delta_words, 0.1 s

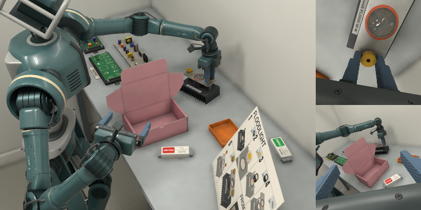R -145 874 1050, 31 12 94, 94 12 -32, 110. L 147 1160 1659, 1 100 -1, 62 1 78, 27. Base. Camera 1267, -4 61 79, 100 7 0

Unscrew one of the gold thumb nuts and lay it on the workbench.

R right 0 L right 0 ccw 1 close 26 B500500500
